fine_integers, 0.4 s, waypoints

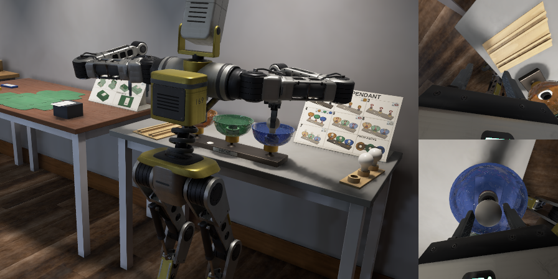R 332 -183 165, 0 0 -100, -94 -35 0, 64. L 250 469 197, 0 0 -100, 60 -80 0, 66. Base. Camera -1179 -831 599, 81 51 -30, 54 -84 5
33199,-18294,16454,25805,-17889,-60,6446,24990,46925,19706,29810,9894,-67,6590,0,0,0

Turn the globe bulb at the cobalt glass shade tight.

33238,-18319,16449,31145,-3885,-51,6446,24996,46921,19713,29810,9893,-65,6590,-2,-1,0
